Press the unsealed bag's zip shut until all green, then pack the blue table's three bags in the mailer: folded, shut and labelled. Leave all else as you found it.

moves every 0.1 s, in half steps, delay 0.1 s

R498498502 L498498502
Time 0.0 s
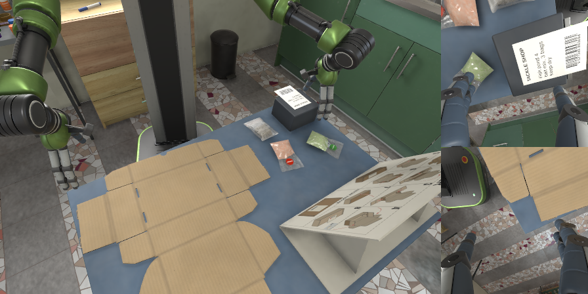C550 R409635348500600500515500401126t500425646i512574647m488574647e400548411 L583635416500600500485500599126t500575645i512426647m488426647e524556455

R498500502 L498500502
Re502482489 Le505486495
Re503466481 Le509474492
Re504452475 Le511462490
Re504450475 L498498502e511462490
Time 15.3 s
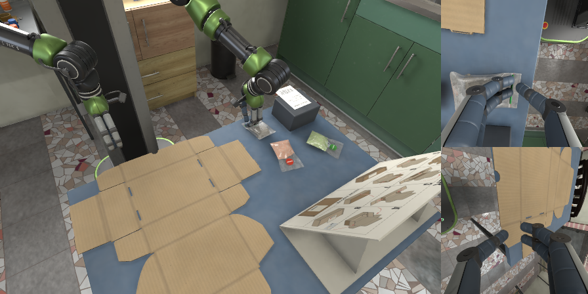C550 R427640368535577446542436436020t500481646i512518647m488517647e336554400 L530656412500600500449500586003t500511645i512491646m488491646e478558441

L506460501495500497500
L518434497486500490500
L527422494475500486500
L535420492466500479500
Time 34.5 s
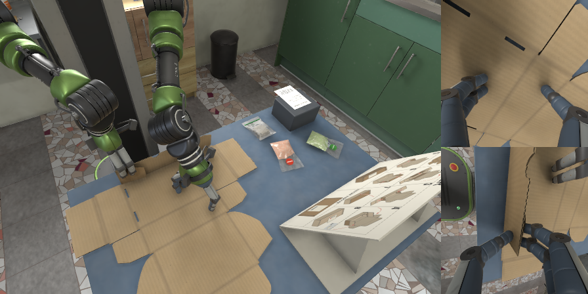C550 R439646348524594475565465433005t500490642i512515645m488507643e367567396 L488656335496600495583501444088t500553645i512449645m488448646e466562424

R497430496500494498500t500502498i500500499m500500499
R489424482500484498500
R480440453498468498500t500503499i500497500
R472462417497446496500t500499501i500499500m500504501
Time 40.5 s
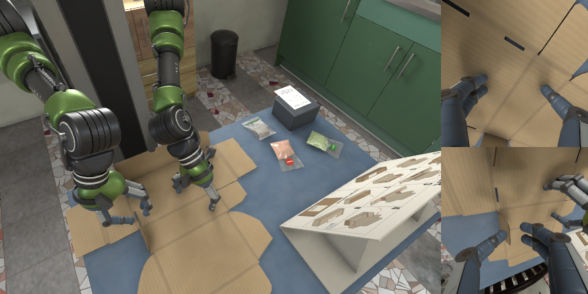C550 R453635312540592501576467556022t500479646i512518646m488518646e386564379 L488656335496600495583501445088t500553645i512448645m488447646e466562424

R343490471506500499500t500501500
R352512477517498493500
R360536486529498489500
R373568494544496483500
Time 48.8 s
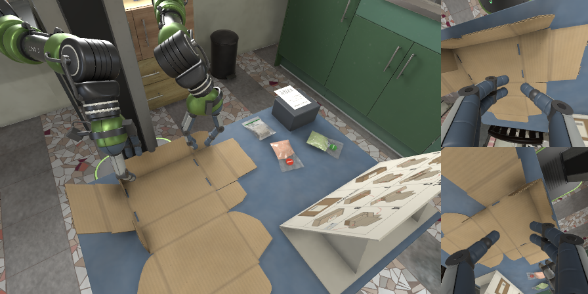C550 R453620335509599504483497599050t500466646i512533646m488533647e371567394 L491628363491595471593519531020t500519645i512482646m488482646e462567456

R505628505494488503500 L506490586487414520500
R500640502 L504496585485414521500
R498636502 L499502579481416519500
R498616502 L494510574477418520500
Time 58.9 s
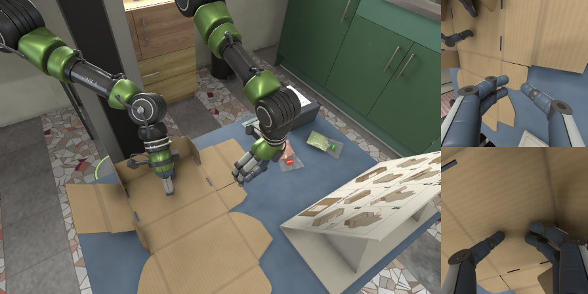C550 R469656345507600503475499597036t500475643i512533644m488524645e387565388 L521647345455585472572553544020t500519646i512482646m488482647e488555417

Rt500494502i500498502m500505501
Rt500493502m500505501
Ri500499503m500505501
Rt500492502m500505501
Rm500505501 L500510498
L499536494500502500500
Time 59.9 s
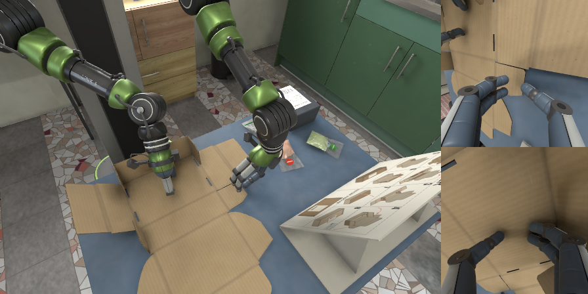C550 R469656346507600503475499597039t500475643i512532644m488528646e387565388 L520654344454585473573553543020t500519646i512482646m488482647e491552412

Ri500501503 L482506489
L482506491
Rt500493502
hold
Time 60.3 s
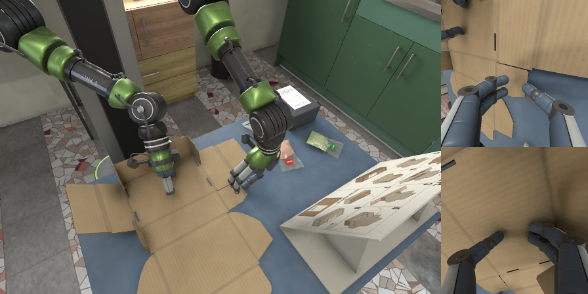C550 R469656346507600502475499597039t500474643i512531644m488528646e387565388 L519653343455585473573552544023t500522646i512482646m488482647e491552411

Lt500497500
Lt500496500
Lt500495500
L491510495
L493510497t500494500
L493506497
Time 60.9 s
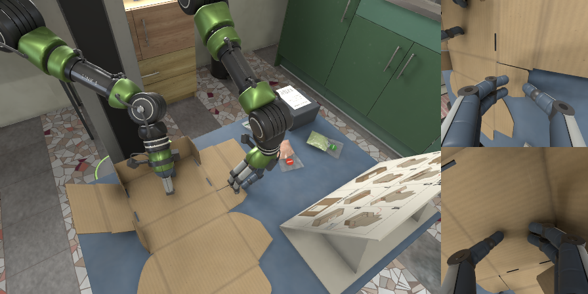C550 R469656346507600503475499597039t500474643i512531644m488528646e387565388 L519653343456586473574552544023t500522646i512482646m488482647e490552411

L489498496t500494499
L487488492
L484480490
L482468491t500491498
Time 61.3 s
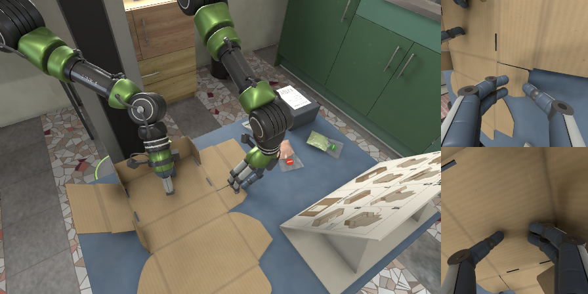C550 R469656346507600503475499597039t500474643i512531644m488529646e387565388 L519653343456585473573552544024t500523647i512482646m488482647e490553412

L478460489t500489497
L471456486t500487497
L465458481t500486496
L454462477500502502500t500485496
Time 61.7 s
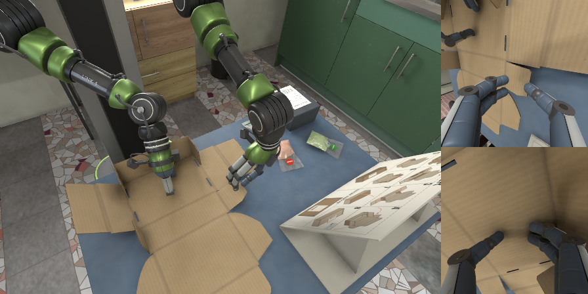C550 R469656345507600503475499597039t500474643i512531644m488529646e387565388 L517646342456586473574552544026t500525647i512482646m488482647e486555415

L445466470500500500500t500485496
L431474465499500494500t500487497
L423486462496500488500t500495499
L423500464493500481500t500502502
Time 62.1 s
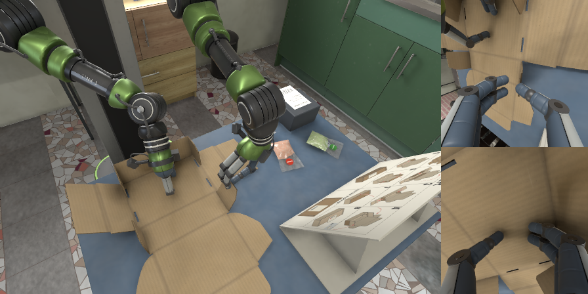C550 R469656346507600502475499597039t500473643i512531644m488529646e387565388 L511639337458587473575550544009t500508642i512482646m488482647e482557417

L427514465490500477500t500506503
L434532468490498475500t500509503
L439548471490498475500t500511504
L447562474493498479500t500513504
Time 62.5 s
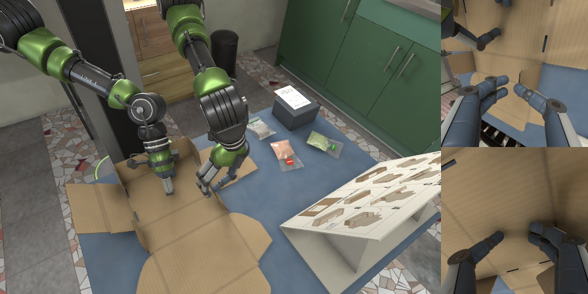C550 R469656345508600503475499597040t500474643i512531644m488529646e387565388 L498639331469590469581542542008t500507642i512482646m488482647e474559419

L456572479495498483500t500516505
L469564483498498488500t500513503
L480548487
L495514497t500504501
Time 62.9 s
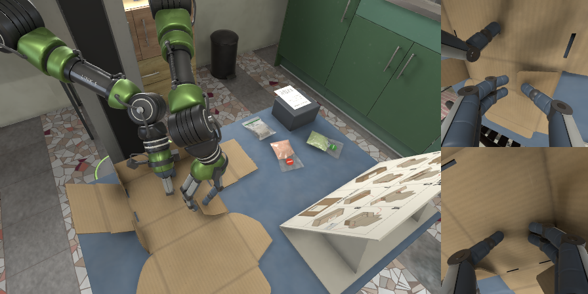C550 R469656345508600503475499597040t500474643i512531644m488529646e387565388 L491650327480592466584534542022t500521646i512482646m488482647e471558416

L509484505499500504500
L527458514500502512500t500502501
L546434521503502520500
L559438525510502515500t500499500
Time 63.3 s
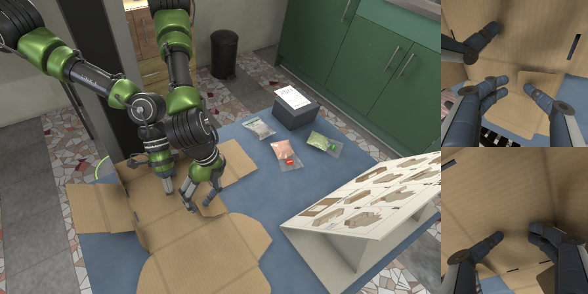C550 R469656345508600503475499597040t500474643i512531644m488530646e387565388 L491649327479592466584535542025t500524647i512482646m488482647e471559417

L563456524515500506500t500497500
L562482518520498489500t500496499
L558500511522496474500
L549516504522496470500t500498499
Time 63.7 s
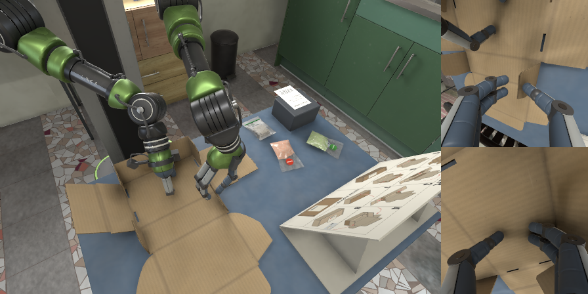C550 R469656345507600503475499597040t500474643i512531644m488530646e387565388 L501641332475593472582535544022t500521646i512482646m488482647e474559418

L537528502518496473500
L525526502511498482500
L512520502
L506510501
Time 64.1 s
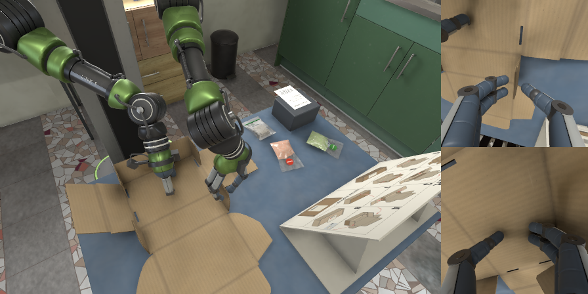C550 R469656345508600503475499597040t500474643i512531644m488530646e387565388 L508644333490598482586517549021t500520645i512482646m488482647e475556411

hold
hold
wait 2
R496522501e498510500 L500500500e499510504
Re492522503 Le497524509
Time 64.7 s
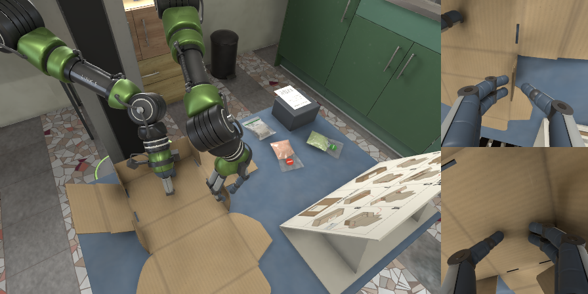C550 R469656345508600503475499597040t500474643i512531644m488530646e387565388 L509645333492598483586516549021t500520645i512482646m488482647e475555410

Re487534504 Le496538513
R496524501e487540506 Le496544513
Re487536504 L502502500e496540511
Le497530507
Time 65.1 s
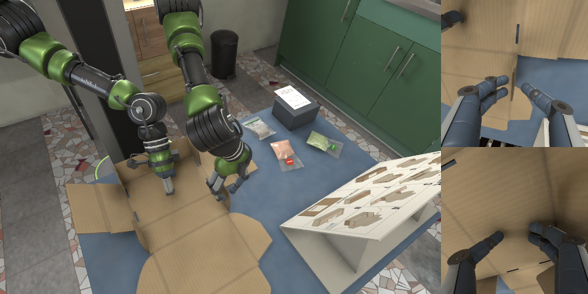C550 R469656345508600503475499597040t500474643i512531644m488530646e385569389 L509645333492598483586516549021t500520645i512482646m488482647e475560412

hold
hold
hold
Lt500498500i500501500m500502500
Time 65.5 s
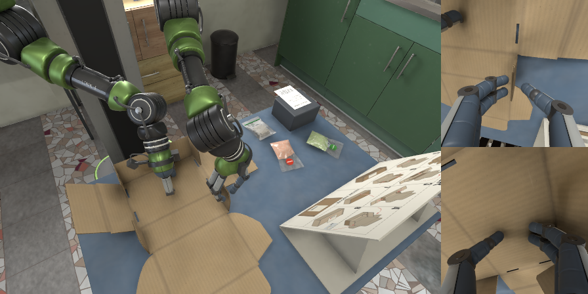C550 R469656345508600503475499597040t500474643i512531644m488530646e384572389 L509645333492598483586516549021t500520645i512482646m488482647e475564413

Lt500495500i500504500m500505500
Lm500505500
Lt500495500i500504500m500505500
Lt500495500i500504500m500505500
Lt500495500i500504500m500505500
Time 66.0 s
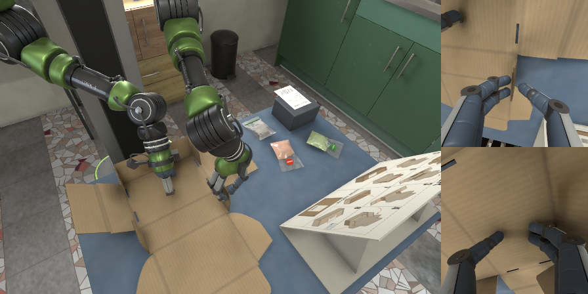C550 R469656345508600503475499597040t500474643i512531644m488530646e384572389 L509645333492598483586516549010t500514645i512486646m488488647e475564413

Lt500495500i500504500m500506500
Lt500495500i500504500m500506500
Lt500495500i500504500
Lt500500499i500505500m500501499
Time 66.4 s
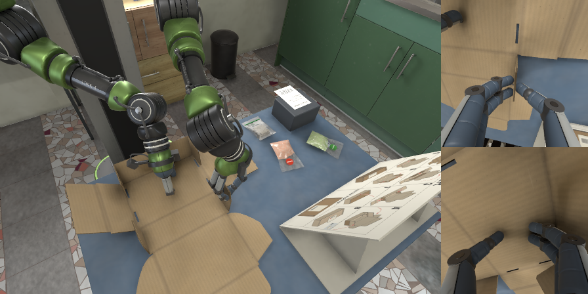C550 R469656345508600503475499597040t500474643i512531644m488530646e384572389 L509645333492598483586516549001t500509646i512491646m488492648e475564413

Rt500493502 L500502500t500501499i500505500
R496510501t500490503i500504503m500506501 Lt500494498i500502499m500506498
R496488501t500482503i500512503m500514501 Lt500488496i500503498m500509497
R496452501t500475502i500520502m500520501 Lt500485494i500506496m500511496
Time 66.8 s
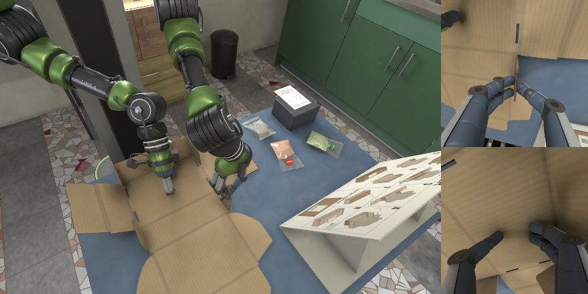C550 R469655345508600503475499597043t500472644i512531645m488533646e384572389 L509645333492598483586516549000t500509646i512493647m488493647e475564413

R498412500t500477500i500521501m500518500 Li500508496m500512495
R495388507498496498500
R488392516496490501500t500494500
R475420534495480505500
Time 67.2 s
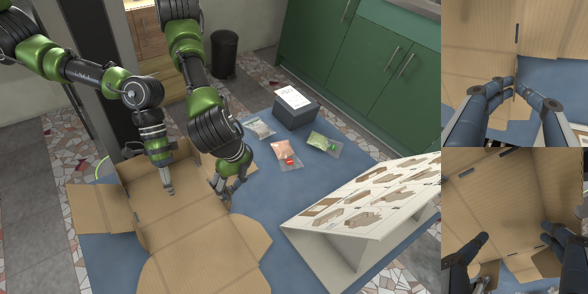C550 R469642346508600502474500597088t500446645i512552647m488552647e380573391 L509645333491598483586516549000t500508645i512492646m488493647e474564414

R468448550493470509500
R461476561494462511500
R462496563493460509500
R471530547495470507500
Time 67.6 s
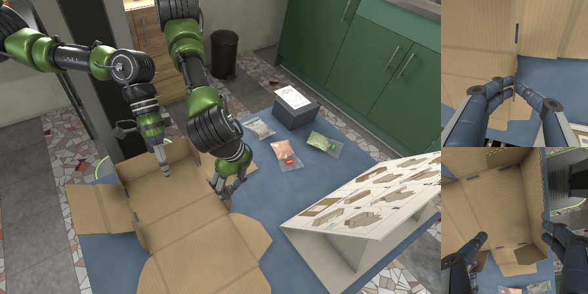C550 R464633353504600499458502591091t500445646i512553647m488553647e372574394 L509645333491598483586516549000t500508645i512492646m488493647e474564414

R484568527
R497592507
R503598495500498500500
R510576484
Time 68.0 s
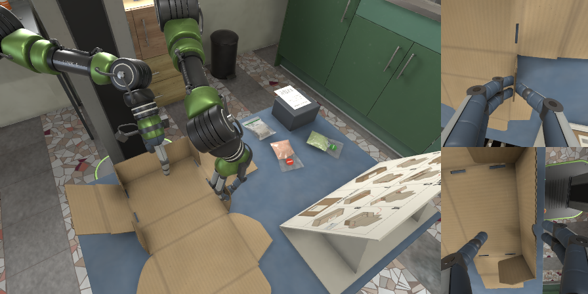C550 R461644358501600498449503586091t500445646i512553647m488553647e368574395 L509645333491598483586516549000t500508645i512492646m488493647e474564413

R512552476
R516534471
R514530475
R508532485 L496498503500500498500
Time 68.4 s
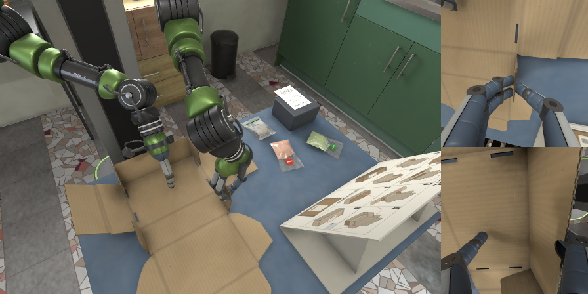C550 R463653354501600498449503586091t500445646i512553647m488553647e373574393 L509645333491598483586516549000t500508645i512492646m488493647e474564414

R505532491 L494494503
R500524498 L489490510495498497500
R498520500 L484484517491500497500t500488495m500513494
Rt500504500i500494501m500494501 L480482528484500501500
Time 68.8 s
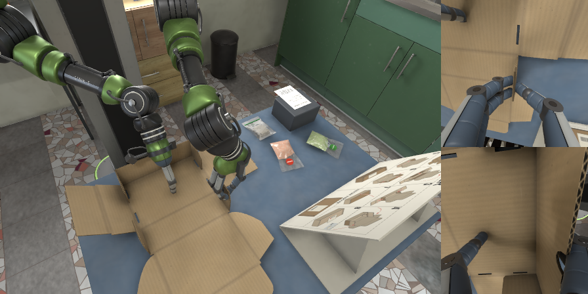C550 R465656352501600498448503586093t500446646i512555646m488556646e376573392 L508644334493598482586515549000t500508646i512492646m488493647e474565415

Rt500505500i500493501m500493501 L478482538481502505500
Rt500505500i500492501m500492501 L475486549475504508500
Rt500505500i500491501m500491501 L474488555473504510500
Rt500504501i500490501m500490501 L470496555473506510500
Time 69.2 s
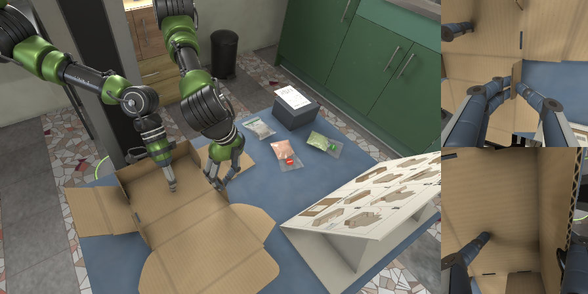C550 R465656352502600498448503585088t500450645i512555646m488556646e376573392 L505642339491595470586523546000t500509646i512492646m488494647e470570427

Rt500502501i500491501m500491501 L469504558473506510500
Rt500501501i500492501m500493501 L469516556473508508500
Ri500493501 L470526555475508508500
Rt500499500i500494501m500494501 L473532549479506505500
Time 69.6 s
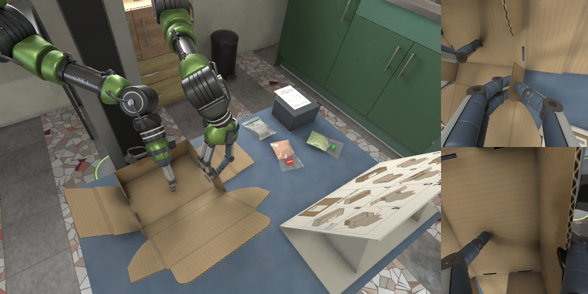C550 R464656352502600498448503585087t500451645i512554646m488554646e376573392 L500642347485588455586533538000t500508646i512491647m488493647e466573444

Rm500495501 L478534540483504505500
L484530527t500491496i500512495m500514494
hold
Ri500495501
